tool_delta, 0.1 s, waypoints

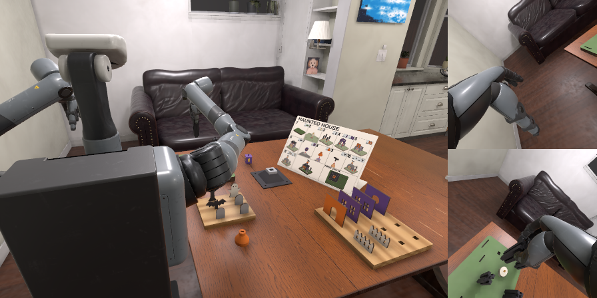R -144 393 1221, 0 100 5, -36 -5 93, 19, tips 17 29 123, 25 65 124, 6 64 124, -14 43 57. L -558 301 892, 0 100 0, 31 0 -95, 96, tips 17 13 122, 29 -106 123, 6 -107 125, -18 -107 121. Base. Camera 673, 0 42 91, 100 -1 0

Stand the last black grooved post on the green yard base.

R500500500501500500486t505535485i499483494m500483493r500500500 L500500500500500500500 B546500500
